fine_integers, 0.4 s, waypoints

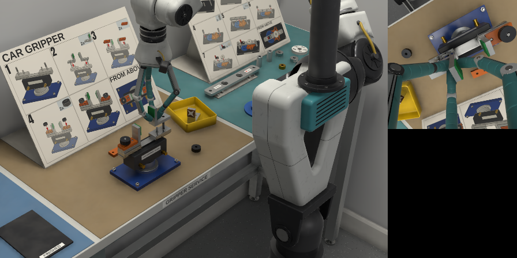R 407 60 147, 0 0 -100, 84 55 0, 4, tips 0 -7 198, 11 7 200, -5 1 199. Camera -554 968 976, 56 -62 -55, -73 -69 2
40725,6008,14694,-14932,-27581,-26,362,0,-681,19833,1102,673,19958,-474,127,19873

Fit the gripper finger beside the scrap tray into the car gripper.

40719,6008,14298,-14941,-27648,-54,0,0,-49,19625,-253,-148,19377,722,-214,19351
